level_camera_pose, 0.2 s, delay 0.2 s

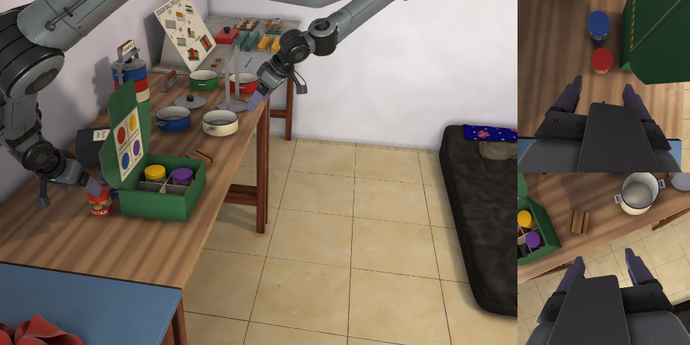R -2 575 1317, -47 85 22, 42 0 91, 76. L -426 650 975, 16 82 55, 96 0 -27, 76. Base. Camera 775, 0 53 85, 100 0 0
R499644579453585522542500591076 L393663494516582555596500473076 B500500500

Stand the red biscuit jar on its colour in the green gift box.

R500644579 L395666510524582552590501457076
